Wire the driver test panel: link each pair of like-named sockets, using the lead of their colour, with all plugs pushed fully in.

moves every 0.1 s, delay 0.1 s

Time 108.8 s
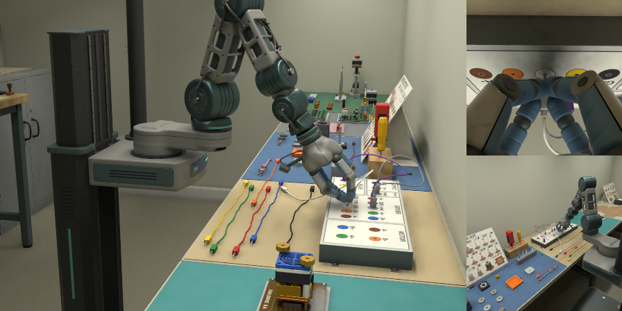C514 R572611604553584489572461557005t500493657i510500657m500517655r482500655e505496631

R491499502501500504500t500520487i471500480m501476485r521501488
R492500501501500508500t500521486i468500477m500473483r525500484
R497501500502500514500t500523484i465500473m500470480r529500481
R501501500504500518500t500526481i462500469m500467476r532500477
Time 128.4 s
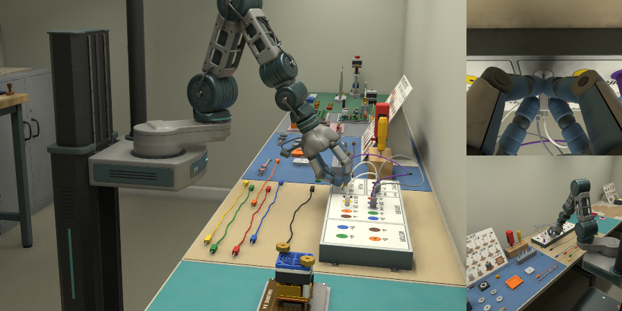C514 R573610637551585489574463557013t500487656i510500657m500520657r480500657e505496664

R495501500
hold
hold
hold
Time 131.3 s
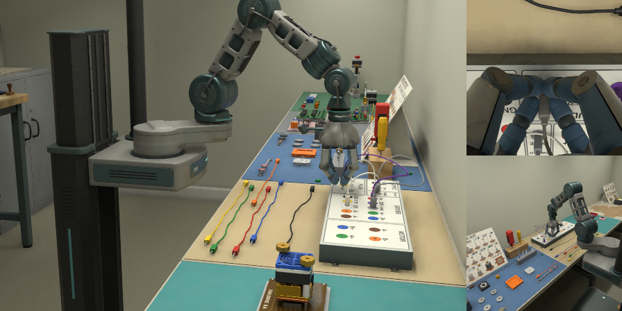C514 R573610637503600499584498554013t500487656i510500657m500519657r480500657e519501661

hold
hold
hold
R500502500
hold
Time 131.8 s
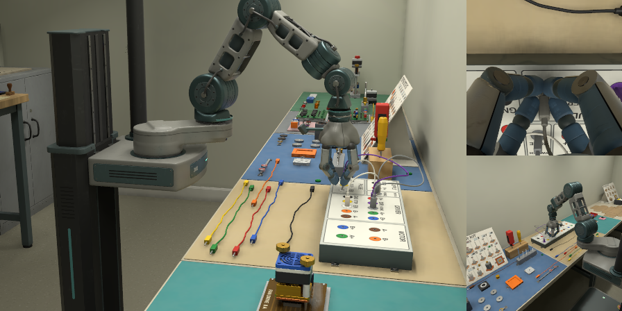C514 R573611637503600499584498554013t500487656i510500657m500519657r480500657e519501660

R500500500t500497501i502500500m500500499r501500500
R500498500t500490501i511500501m500502500r498500500
R500497500t500486501i517500501m500504501r497500501
R500496500r497500501
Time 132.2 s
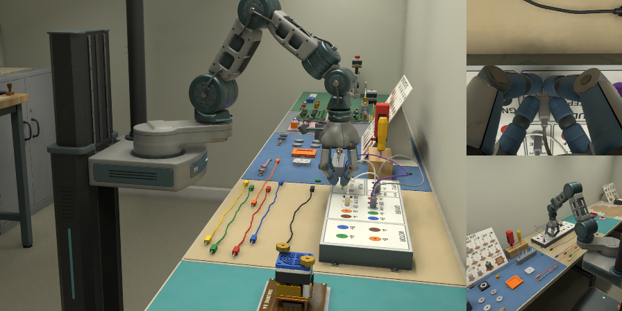C514 R573610637503600499584498554023t500479657i518500657m500521657r478500657e519501661

R501493499t500494500i509500500m500503501r497500501
R503490498500500502500t500499500i503500500r499500500
R509490497t500501500i499500500m500501500
R515493497501500502500i499500500
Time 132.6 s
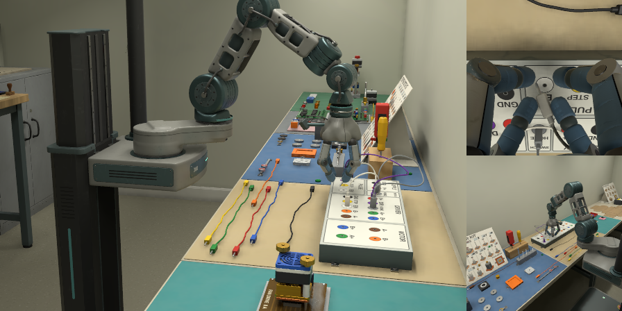C514 R575607637501600499584499554031t500474657i526500658m500524658r476500658e519501660

R511496498t500501500
R504499499t500501500i499500500
hold
Rt500504500i495500500m500495500r505500500
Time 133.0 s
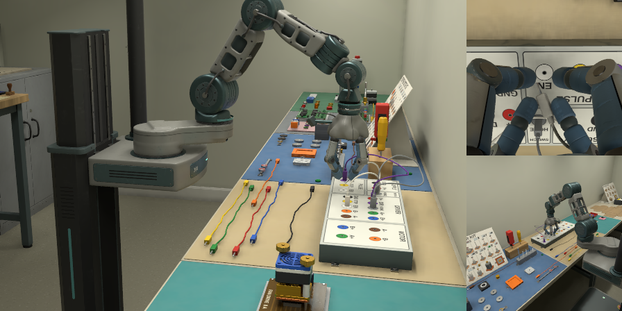C514 R577606636500600500584500554030t500475657i525500658m500524657r476500657e521502659

Ri495500500
R500501500t500504500i495500500m500495500r505500500
Rt500504501i495500500m500494500r499500500
Rt500504500i495500500m500493499
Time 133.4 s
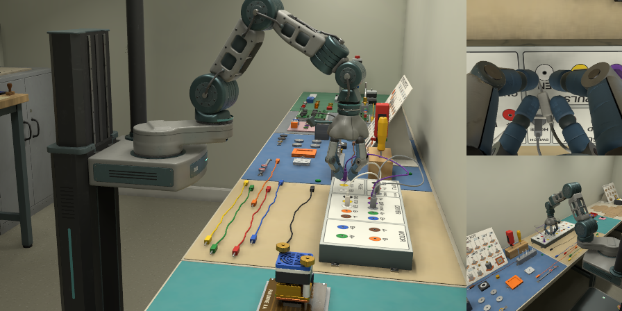C514 R578606636500600500584500554023t500479657i519500658m500521658r479500658e521502659

Rt500505500i495500500m500493499
Rt500506500i495500500m500492499
Rt500505500i495500500m500493499
Rt500505500i495500500m500493499r502500499
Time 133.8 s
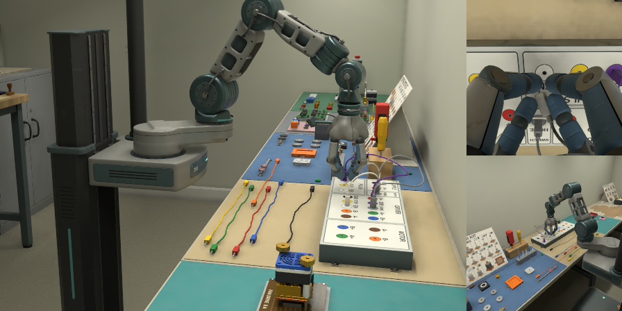C514 R577606636500600500584500554011t500486658i514500658m500515659r475500659e521502659

Rt500506500i494500500m500493499
Ri494500500m500493499
Rt500506500i494500500m500492499
Rt500503498i495500497m500494497r507500497
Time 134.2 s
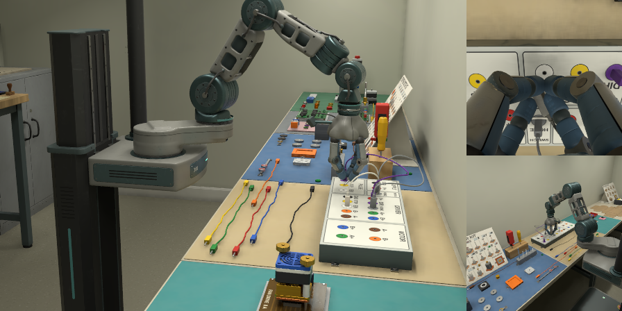C514 R577606636500600500584500554003t500489659i511500659m500511659r475500658e521502659

Rt500506497i491500496m500491496r510500497
Rt500506497i491500495
Ri491500496
Rm500492496
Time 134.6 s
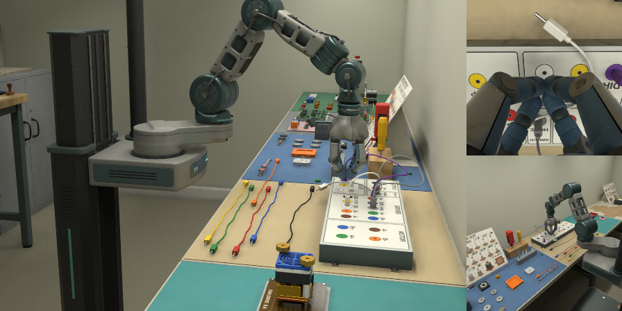C514 R577606636500600500584500554001t500490659i511500659m500510659r484500656e521502659

R499500500t500505497
R498500500i492500496m500493496
R498500500
R499501500t500504498
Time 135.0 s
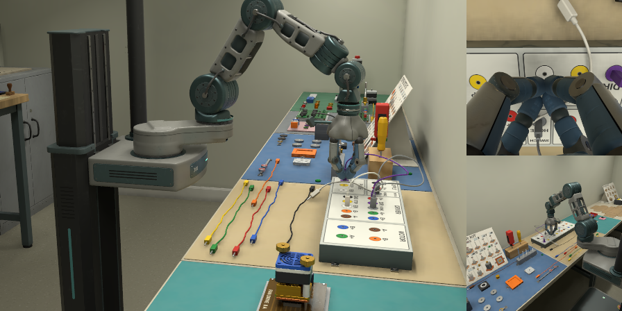C514 R577606636500600500584500554001t500490658i511500659m500510659r485500656e521502659

R499501500
R499501500
R499503500i493500496
R499505500
